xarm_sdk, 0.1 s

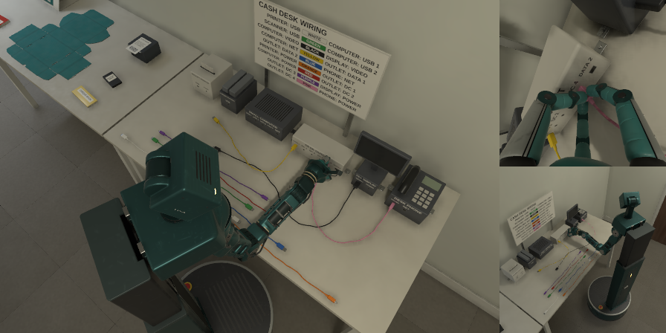R 644 175 54, 72 29 -63, -58 -24 -77, 5, tips 0 -1 144, 13 8 151, -14 8 150. Base. Camera 20 -363 1292, 24 47 -85, 87 -49 -3
arm.set_servo_cartesian([644.4, 174.5, 53.8, -129.2, -0.3, -68.0])
arm.set_gripper_position(27)
arm.move_thumb(0.0, -0.8, 144.0)
arm.move_index(13.3, 7.7, 151.2)
arm.move_middle(-13.6, 7.8, 150.5)
base.move(0.0, 0.0, 0.0)

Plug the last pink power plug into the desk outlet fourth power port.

arm.set_servo_cartesian([642.6, 173.7, 54.7, -129.3, -0.3, -67.9])
arm.set_gripper_position(28)
arm.move_thumb(0.0, -1.0, 144.0)
arm.move_index(12.7, 6.8, 150.8)
arm.move_middle(-13.4, 7.1, 150.2)
base.move(-0.3, 0.0, 0.0)
